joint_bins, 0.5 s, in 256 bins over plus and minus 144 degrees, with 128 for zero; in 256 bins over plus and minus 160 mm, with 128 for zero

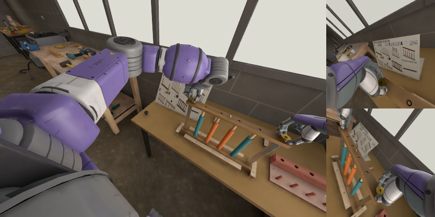R joints 117 51 -120 96 90 -36 14, 533 -192 307, -1 0 -100, 85 53 -1, 21, tips 14 30 124, 23 66 125, 6 66 125, -10 40 64. L joints 104 33 -101 93 59 -98 117, 535 191 308, 0 0 -100, -54 -84 0, 23, tips 17 -27 124, 23 -66 125, 6 -65 125, -10 -40 65. Torso joints 526. Base. Head 37 44. Camera 86 49 665, 58 43 -70, 60 -80 0

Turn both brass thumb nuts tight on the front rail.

126 121 132 134 104 101 188 15 128 130 127 128 126 128 128 126 128 128 129 124 129 141 127 137 125 154 91 15 128 122 126 128 131 127 128 131 128 128 128 125 128 128 128 128 128 128
